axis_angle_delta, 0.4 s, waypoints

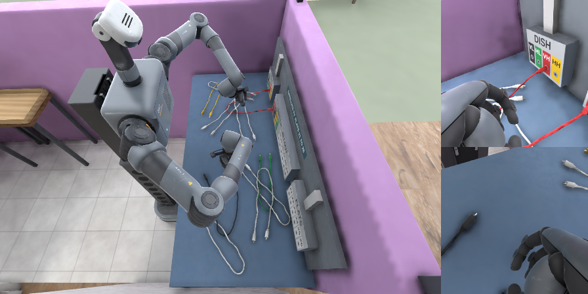R 374 -128 71, 18 -54 -82, -31 77 -57, 8, tips 17 29 107, 25 63 109, 6 44 75, -13 40 67. L 481 263 137, 39 -13 -91, -12 -99 9, 6, tips 18 -31 107, 25 -62 109, 6 -44 75, -13 -40 67. Base. Camera 368 -569 984, -3 53 -85, 100 -1 -4

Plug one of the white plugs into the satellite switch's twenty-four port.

right position: 5.3 0.0 0.0; rotation: 0.09 0.05 -0.99 32.6; gripper: 0.8; thumb: 0.0 0.0 0.0; index: 0.0 0.0 0.0; middle: 0.0 0.0 -0.1; ring: 0.0 0.0 0.0
left position: 0.0 0.0 0.0; rotation: -0.48 0.84 0.26 0.3; gripper: 0.7; thumb: 0.0 0.0 0.0; index: 0.0 0.0 0.1; middle: 0.0 0.0 0.0; ring: 0.0 0.0 0.0
base: 0.0 0.0 0.0
